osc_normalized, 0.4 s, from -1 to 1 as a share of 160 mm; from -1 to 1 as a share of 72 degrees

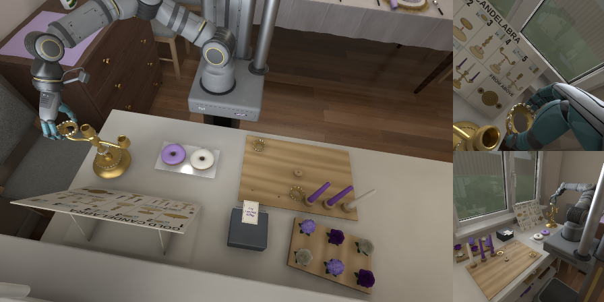R 448 -378 1042, -1 1 -100, 100 -9 -1, 49, tips 14 7 105, 18 68 105, 3 68 105. Base. Camera 775 109 1597, -52 -3 -86, -15 99 5

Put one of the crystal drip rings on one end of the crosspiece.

[-0.173, -0.400, -0.181, -0.001, -0.004, -0.072, 0.16, 0.000, 0.000, 0.000, 0.000, 0.000, 0.000, 0.000, 0.000, 0.000, 0.000, 0.000, 0.000]
